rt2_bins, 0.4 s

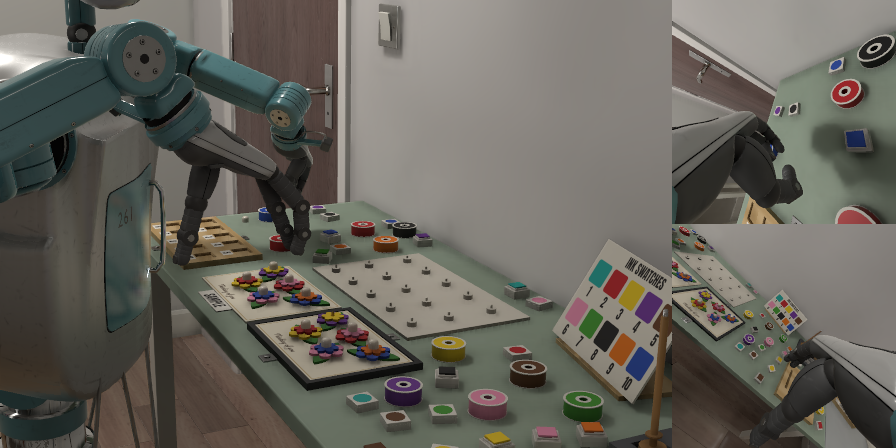R 361 -324 263, 0 0 -100, 86 50 0, 96, tips 15 -12 123, 21 106 124, 4 106 125. L 276 617 70, -19 -4 -98, -13 -99 7, 13, tips 17 -27 106, 17 -66 108, 7 -43 74. Base. Camera 562 -1302 564, -10 96 -27, 99 10 0

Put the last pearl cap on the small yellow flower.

0 128 128 128 128 128 128 0 128 128 128 128 128 128 128 128 128 83 160 126 133 130 187 222 128 128 128 128 128 128 128 128 128 128 128 128
